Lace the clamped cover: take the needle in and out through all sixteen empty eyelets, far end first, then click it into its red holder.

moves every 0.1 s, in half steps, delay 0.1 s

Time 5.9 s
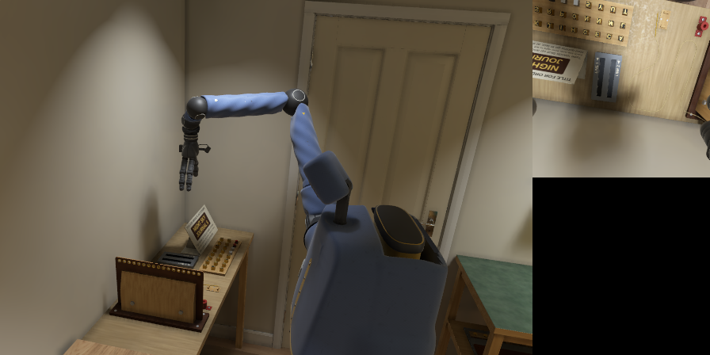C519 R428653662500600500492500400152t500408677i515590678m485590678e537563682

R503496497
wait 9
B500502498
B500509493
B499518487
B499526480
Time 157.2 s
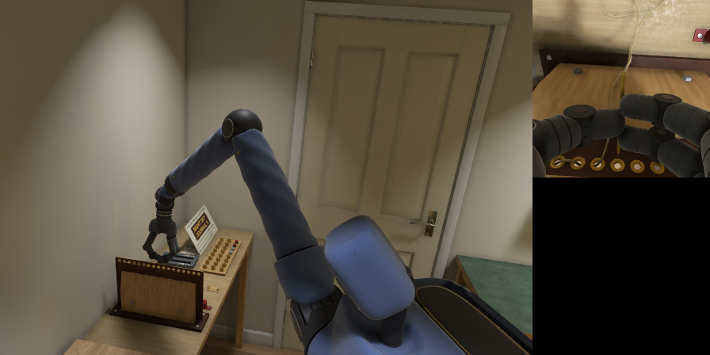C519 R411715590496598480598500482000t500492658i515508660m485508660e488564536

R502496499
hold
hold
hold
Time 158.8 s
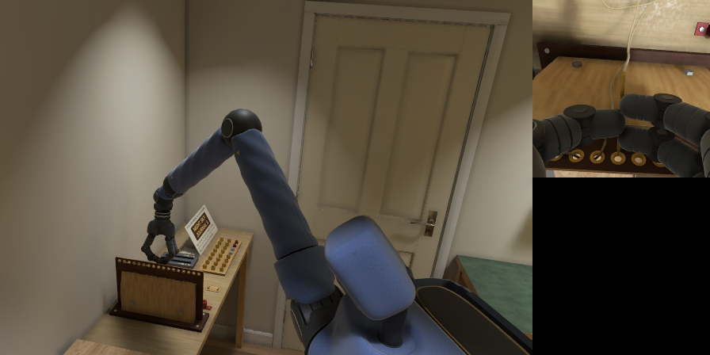C519 R410714586496597477598500482000t500492658i515508660m485508660e490563537

R501504488470500505500i500492494m500494496
R502506492464500505500
R501506494461500507500
R502506492461500509500
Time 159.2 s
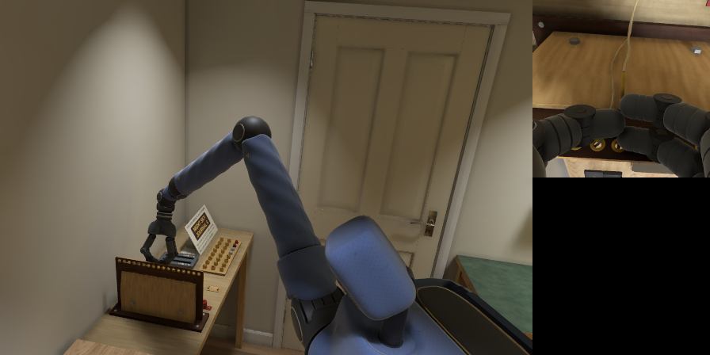C519 R410715584492589456598499482000t500492658i515508660m485508660e500576554

R502506490461500509500
R502506490463500507500
R502506492468500506500
R502504492476500504500
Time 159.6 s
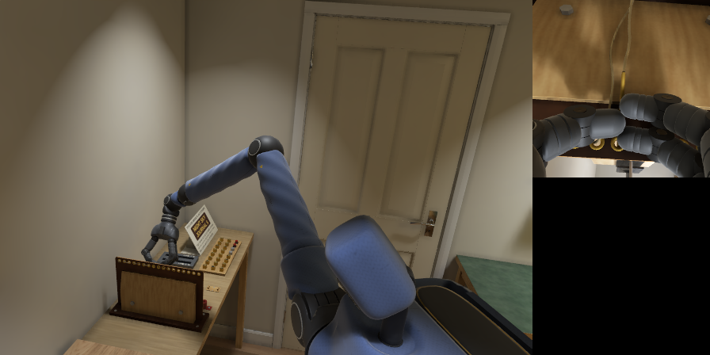C519 R409716582488574433598500482000t500492658i515508660m485508660e511595569

R502502492483500504500
Rt500505498i500493495m500495497
Rt500502500i500495497m500497498
Rt500501501i500496498m500498499
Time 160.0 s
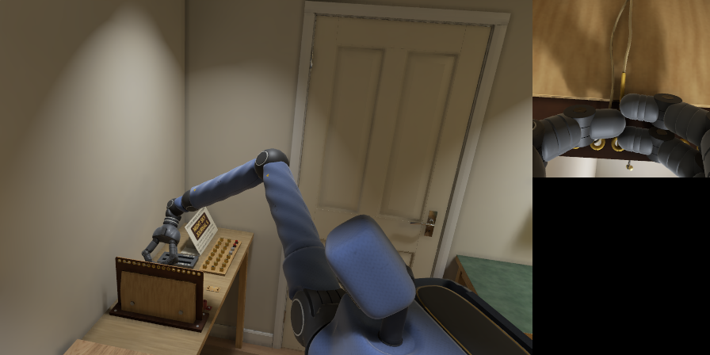C519 R409717581486566426598500482000t500492658i515508659m485508660e514601572

hold
Ri500497498
Rt500501500i500499499m500499499
Rt500499500i500501500m500501500
Rt500498500i500502500m500502500
Rt500496500i500504500m500504500
Rt500495500i500505500m500505500
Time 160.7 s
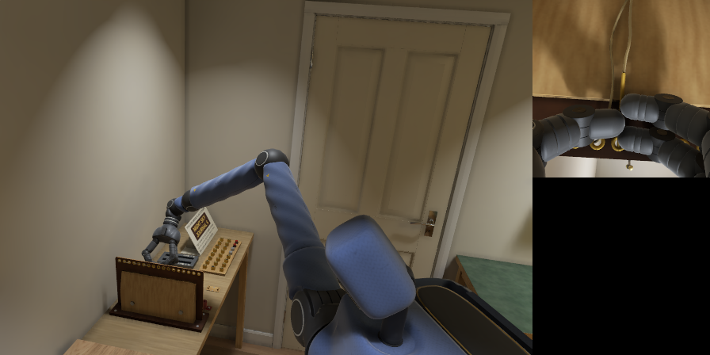C519 R409717581486566426598500482000t500491657i515509659m485508660e514601573

Rt500491501i500507500m500510500
R503498497i500505501m500510501
Rt500496501m500509501
hold
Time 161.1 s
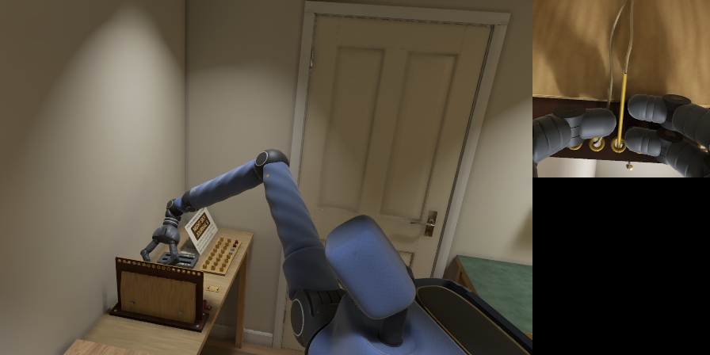C519 R409717581486566426598500482012t500482658i515516659m485517659e514602573

R503496497500500500500
Ri500501500
R503498497m500501502
R505504503502500500500
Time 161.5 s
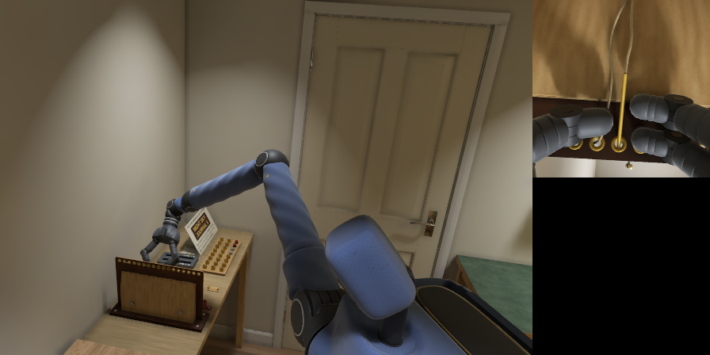C519 R409717581486566426598500482014t500481659i515517660m485520659e514602573

R507512514506500500500m500500502
R508520525509500498500m500498500
R509524531511500499500m500497499
R509522529511500499500m500497499
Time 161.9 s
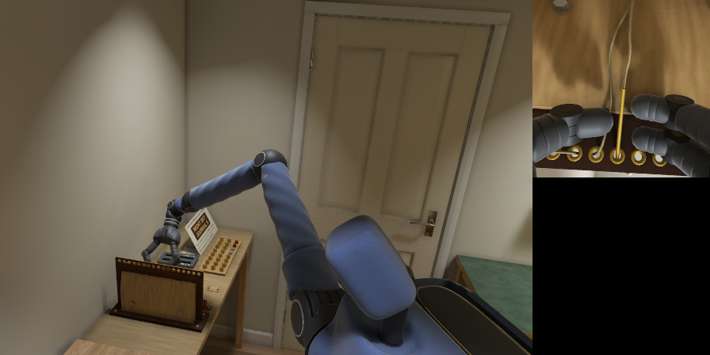C519 R410721585487569429598500482014t500481659i515517660m485520661e510602572

R507516520
R506506508504500499500
hold
R502494499
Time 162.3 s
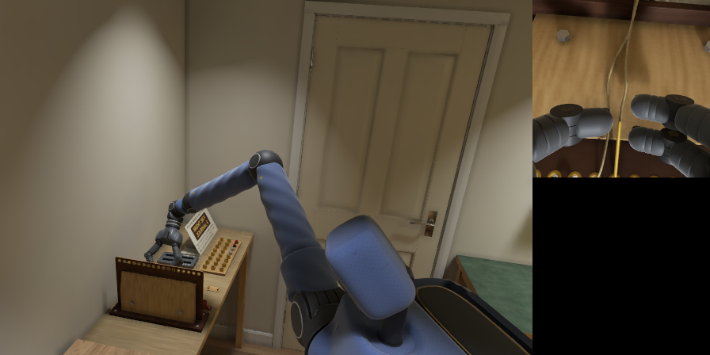C519 R411724589488572432598500482013t500481659i515517660m485517660e508602571

hold
hold
hold
Rt500505500i500495500m500495500
hold
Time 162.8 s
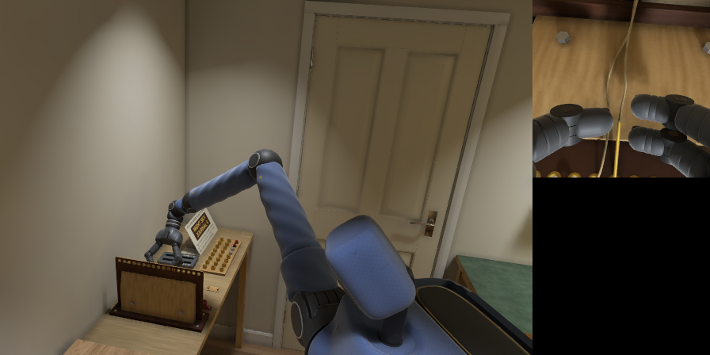C519 R411724589488572432598500482011t500483659i515516660m485516660e508602571

Ri500495500m500495500
Rt500504500i500495500m500495500
Ri500495500m500495500
Rt500504500i500495500m500495500
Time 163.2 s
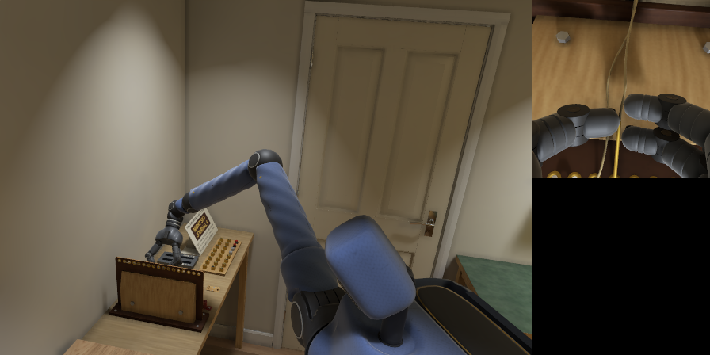C519 R411724589488572432598500482000t500488659i515510660m485510660e508602571

Rt500499500i500499500m500499500
Rt500502499i500499499m500498499
R502492500498500501500t500503498i500498499m500497498
R502482507496500501500t500504498i500497499
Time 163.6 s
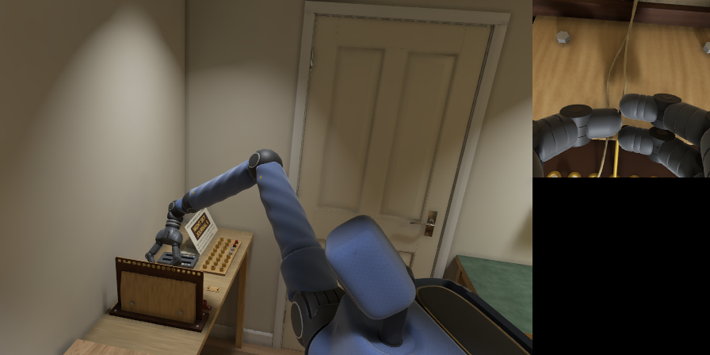C519 R411724589488572431598500482000t500490658i515507659m485508660e508602571

R501474504493500502500
R500468490489500501500
R498464477487500503500
R497462472487500503500
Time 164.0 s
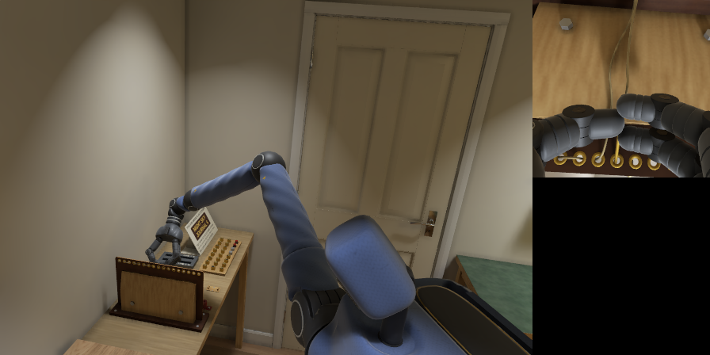C519 R410719589487567427598500482000t500491658i515506659m485508660e511604573

R497468470487500503500t500501500i500501500m500497499
R498474468487500503500
R499482473489500501500
R500488482
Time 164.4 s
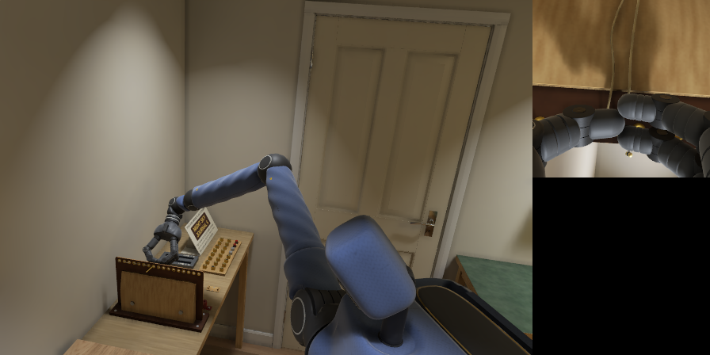C519 R409713582486560421598500482000t500491658i515507659m485508661e517607576

R500492490i500499500
hold
hold
hold
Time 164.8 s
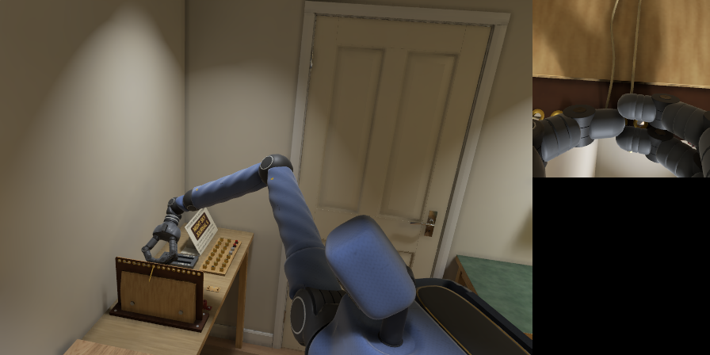C519 R409712581486559421598500482000t500491658i515506659m485506660e518607576

hold
Ri500499500
Rt500502499m500498499
Rt500500499i500500499m500500499
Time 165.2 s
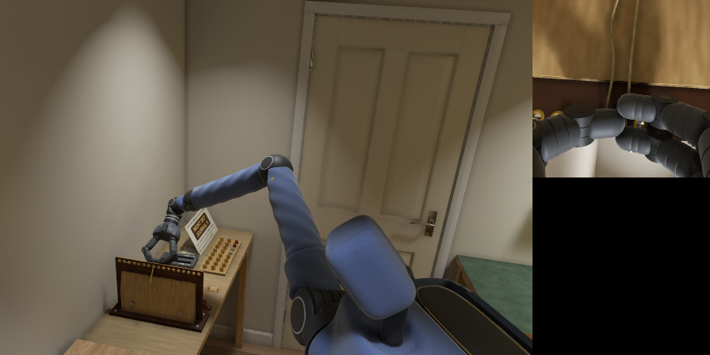C519 R409712581486559421598500482000t500491658i515506659m485506660e518607576

Rt500496500i500505500m500505500
Rt500491501i500510501m500510500
Rt500491501i500510501m500510500
hold
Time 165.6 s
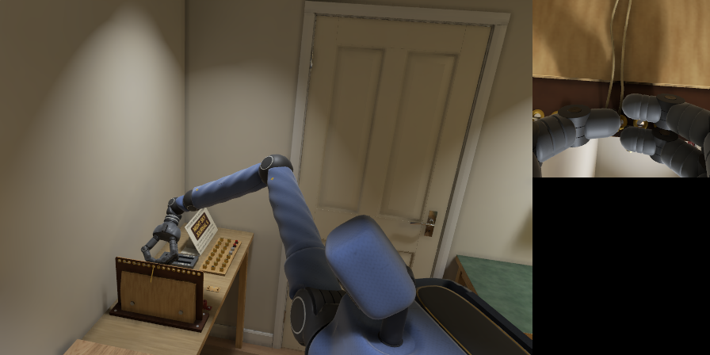C519 R409712581486559421598500482007t500484658i515514660m485514660e518607576

hold
hold
hold
hold
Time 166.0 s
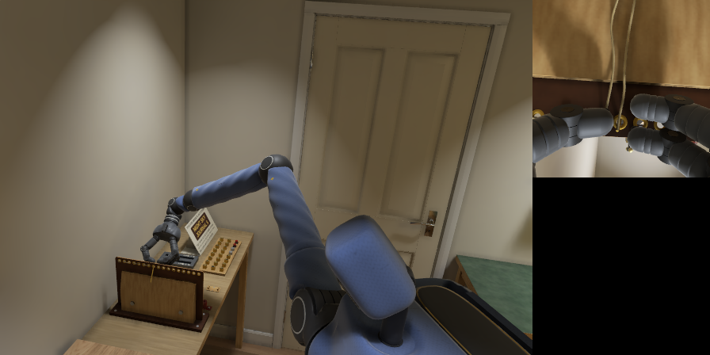C519 R409712581486559421598500482012t500482658i515517660m485517660e518607576

hold
R504492499504500499500
R504484499515500498500
R504474501526500496500
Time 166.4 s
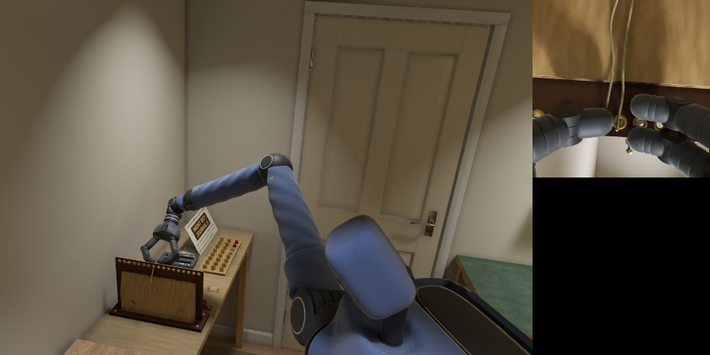C519 R409712581486561422598500482012t500482658i515517660m485517660e517606575

R502466500532500496500
R502466499536500495500
R502468499539500493500
R501474494539500493500
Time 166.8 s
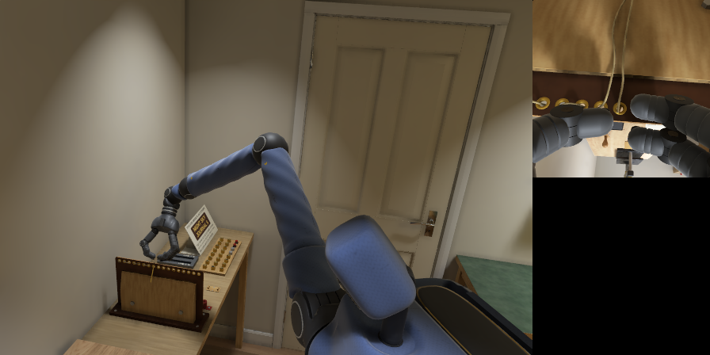C519 R409706582489581442598500482012t500482658i515517660m485517660e508579559

R500484490537500493500
R499488485537500493500
R499490485537500493500
R500488484537500493500
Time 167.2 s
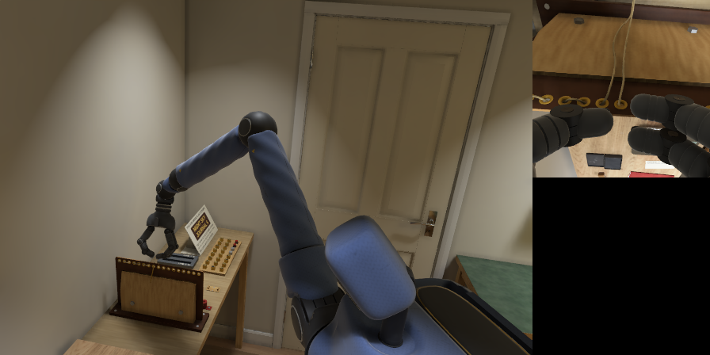C519 R409704580494594466598500482012t500482658i515517660m485517660e497562540

R500488484539500493500
R500490484539500493500e448460417
R500490484537500493500e461470433
R500494484536500495500e471480450
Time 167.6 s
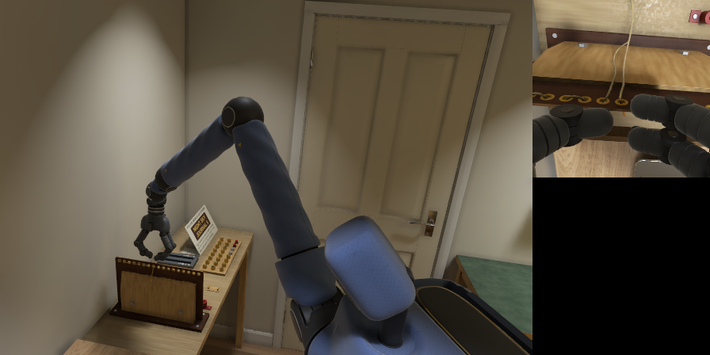C519 R408703578498599490598500482012t500482658i515517660m485517660e489553524

R499496481536502495500e484490473
R499500481537502493500e488500491
R499500481539500493500e481506495
R499500479539500491500e471512493
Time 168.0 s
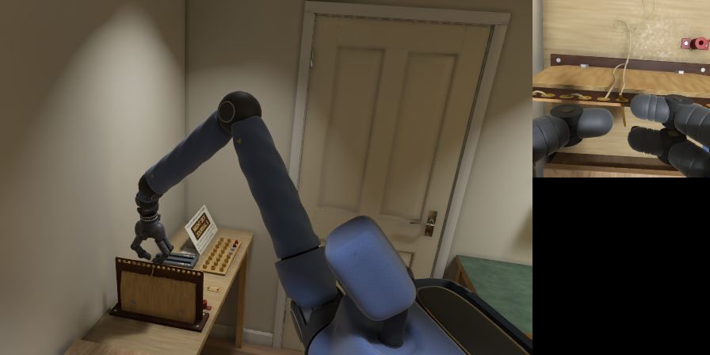C519 R408703575503598520598501482012t500482658i515517660m485517660e486548516

R499500479537500491500e461518490
R499508481537500493500e449524489
R500516484539500493500e435530486
R502528484539500493500e423540485
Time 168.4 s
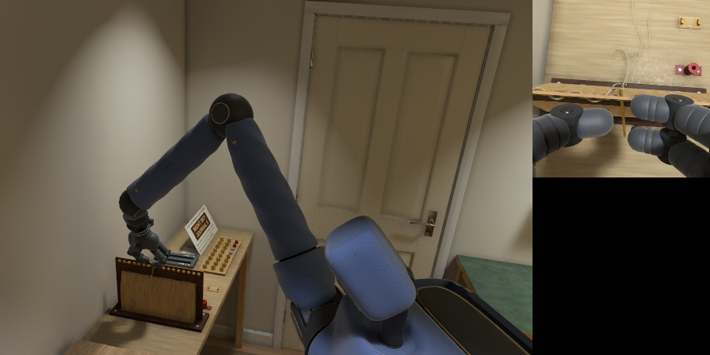C519 R408705572508588546598500482012t500482658i515517660m485517660e478551513

R503540488537500493500e415554487
R504544491532502494500e415564495
R504538493528502495500e427564504
R505522495519500497500e451548508
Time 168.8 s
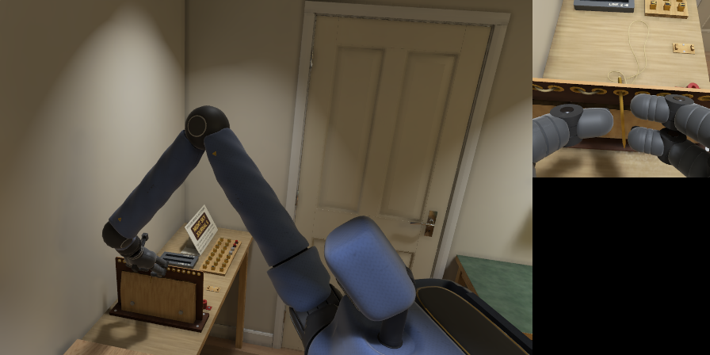C519 R408714571512575566598500482012t500482658i515517660m485517660e463561511

R507508498
hold
hold
hold
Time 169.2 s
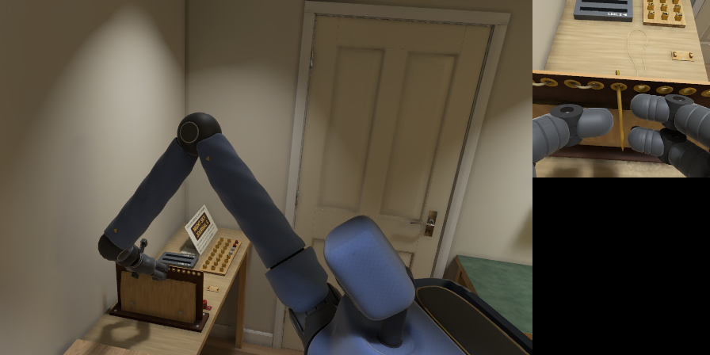C519 R408715571512572568598500482012t500482658i515517660m485517660e461563511

hold
R500498498
R500498500
hold
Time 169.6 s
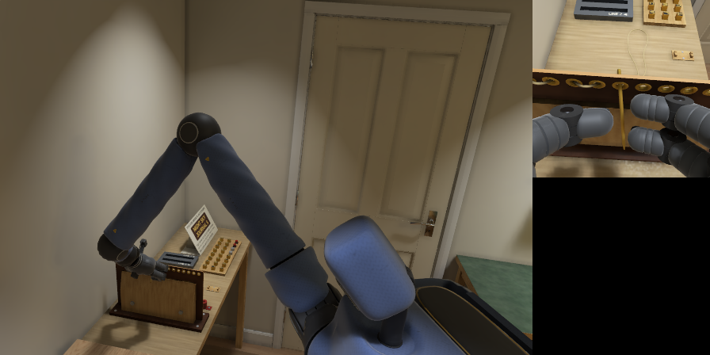C519 R408715571512572568598500482012t500482658i515517660m485517660e461563511

R502496499
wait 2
R506502501t500506500i500495500m500496500e496516517
R509506506e501522531
R509504506i500495500m500496500e500520525
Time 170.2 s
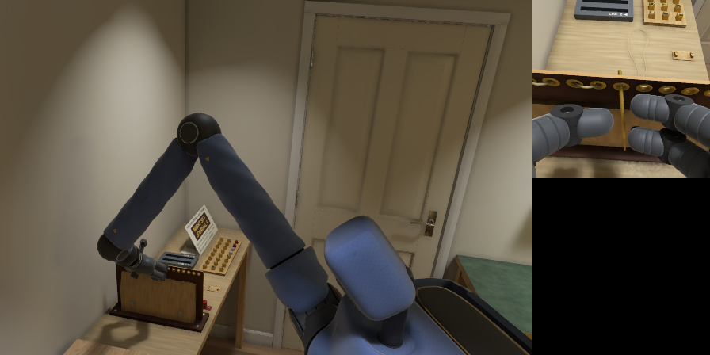C519 R408715571512572568598500482011t500483658i515516660m485516660e461564512

Rt500504500i500495500m500496500e495514511
R503496497i500495500m500496500
Rt500498500i500495500m500496500
Rt500500499i500500499m500499499
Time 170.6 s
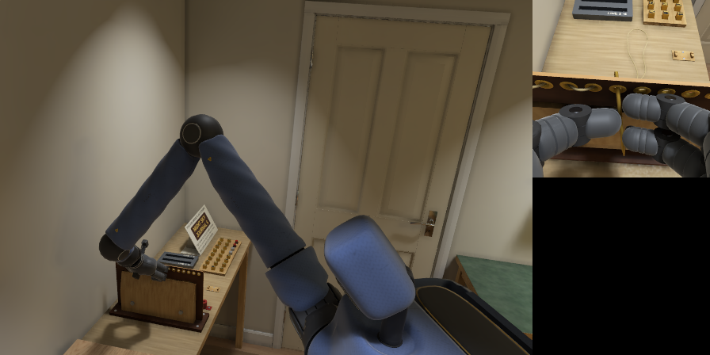C519 R409716572512572568598500482000t500489659i515509660m485511660e462565515

Rt500502498i500500499m500499499
Rt500504498i500499499m500499499
Rt500503499
R499494498489500503500e533514551
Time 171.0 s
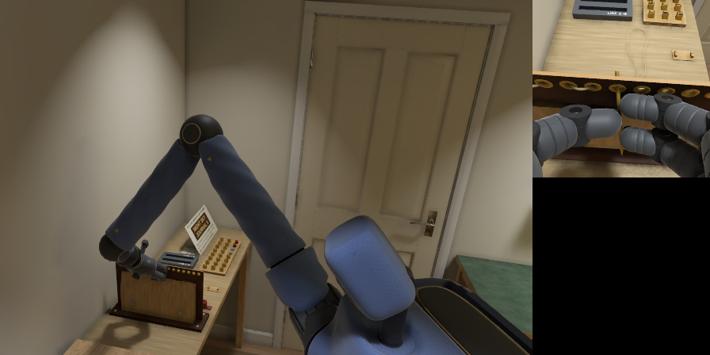C519 R409717572512572568598500482000t500489657i515507659m485510659e462565515

R497492497478500505500e566520593
R500496498483500504500e551526579
R501500494496500501500e508530541
R500506494513502497500e467538510
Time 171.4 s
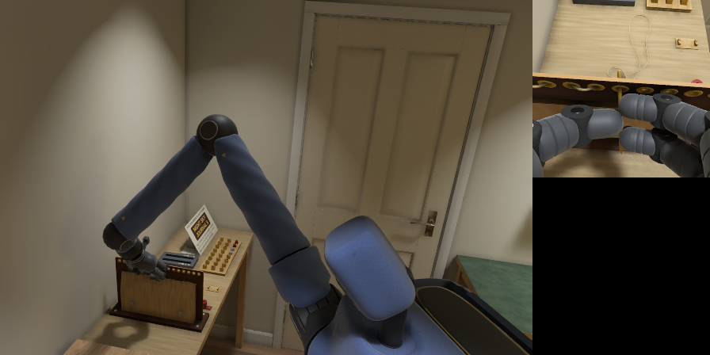C519 R408716572510579560598500482000t500490658i515507659m485510659e472568529

R500508500526502494500e442546494
R500506500521500497500e455536491
Ri500498499m500499500
hold
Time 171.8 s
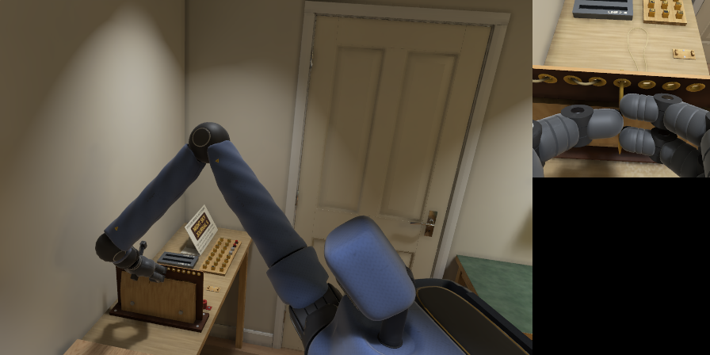C519 R407717572513571569598500482000t500490657i515508659m485509659e466573528

hold
hold
hold
hold
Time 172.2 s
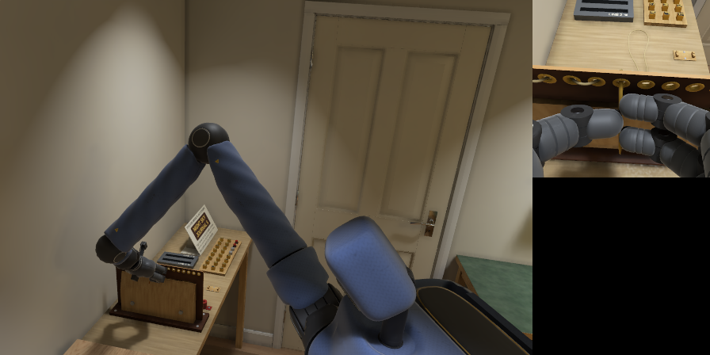C519 R408717572512571570598501482000t500490657i515508659m485509659e465573528

Rt500501500i500499500
Rt500499500i500501500m500501500
Rt500498500i500502500m500502500
Rt500496500i500503500m500504500
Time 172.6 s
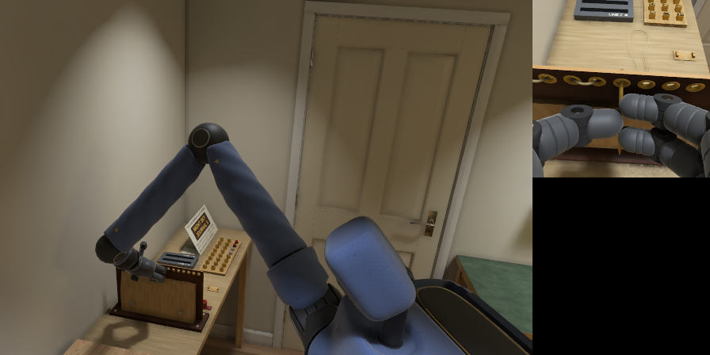C519 R408717572512571570598501482000t500490657i515508659m485509659e465573528

Rt500495500i500505500m500505500
Rt500494501i500507501m500506501
Rm500504501
Ri500504501
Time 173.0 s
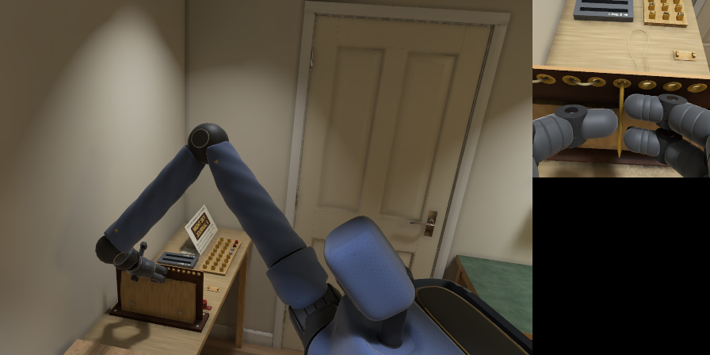C519 R408718572512571570598501482008t500484658i515514659m485515659e465573528

hold
hold
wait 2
R504492501498500500500
R503486503
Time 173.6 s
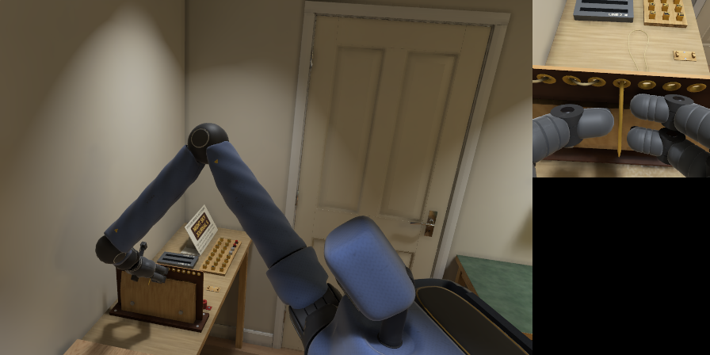C519 R408718572513571569598500482012t500482658i515516660m485516660e466573528

R503486503498500501500
hold
hold
hold
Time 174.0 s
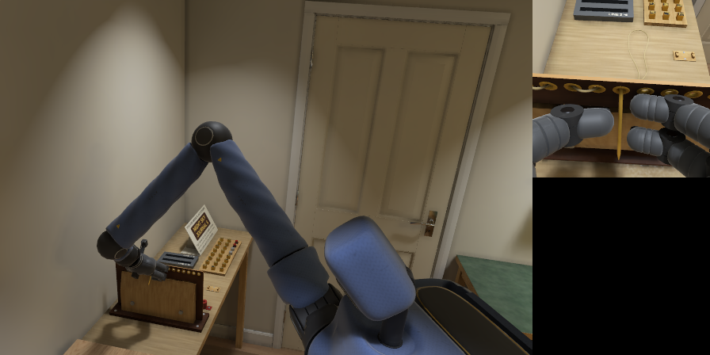C519 R408716572512572568598501482012t500482658i515516660m485516660e467572529

R504498501t500506500i500495500m500496500
hold
Rm500496500
Rt500503500i500496500m500496500
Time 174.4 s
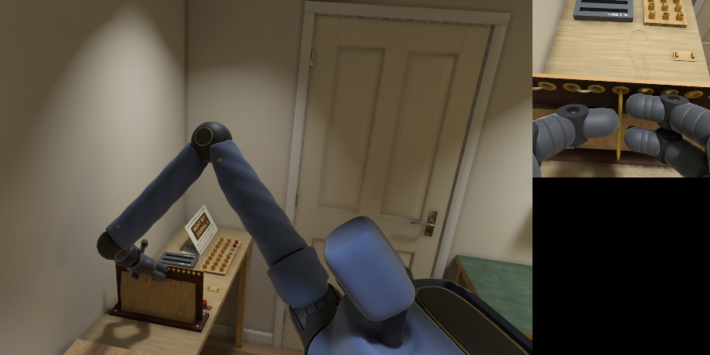C519 R408716573512572569598501482002t500488658i515512659m485513660e468572529

Rt500503501i500496501m500496501
R502496500t500503501i500496501m500496501
Rt500500499i500501500m500500499
Rt500501498i500499499m500499498
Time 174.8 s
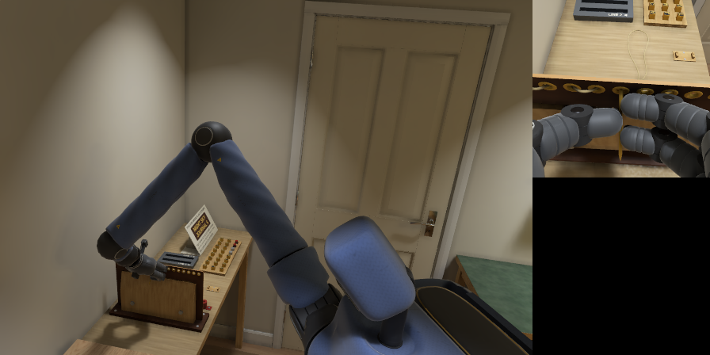C519 R408716573512572569598501482000t500489659i515509660m485510661e468572529

hold
Rt500503499i500497499m500497499
R502496499496500501500
R503496497491500502500
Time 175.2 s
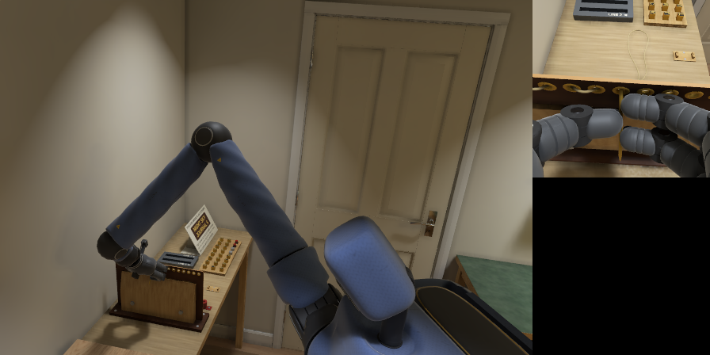C519 R408716573512572568598500482000t500490658i515509659m485510659e468573529

R502498492487500503500
R500502484485500502500
R497508470489502503500
R493506455491504504500
